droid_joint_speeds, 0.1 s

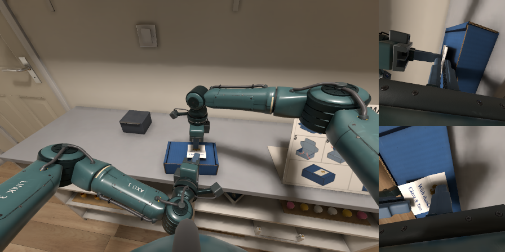R joints 94 14 -103 78 97 -79 -24, 508 -33 77, 0 0 -100, 100 -7 0, 0. L joints 69 17 -112 120 -20 -92 15, 436 -32 87, 94 -27 -20, -20 2 -98, 6. Torso joints 325. Base. Camera 114 -1 485, 79 -1 -62, -1 -100 0

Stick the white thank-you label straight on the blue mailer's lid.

[0.00, 0.00, 0.00, 0.00, 0.00, 0.00, 0.00, 1.00, -0.02, -0.01, -0.02, 0.00, -0.02, -0.02, 0.00, 0.93, 0.000, 0.000, 0.000, 0.00]
